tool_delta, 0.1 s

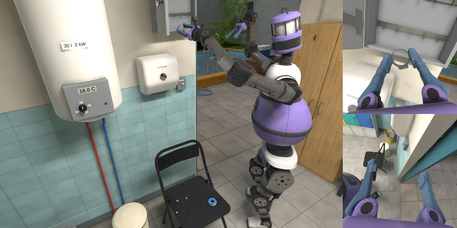R 443 148 1547, -74 63 -26, -29 5 96, 100. L 64 56 1287, -60 -24 76, 76 -46 45, 40. Camera 1622, -3 45 89, 100 6 0

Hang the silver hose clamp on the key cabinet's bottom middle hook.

R500500500 L519516521493504501492
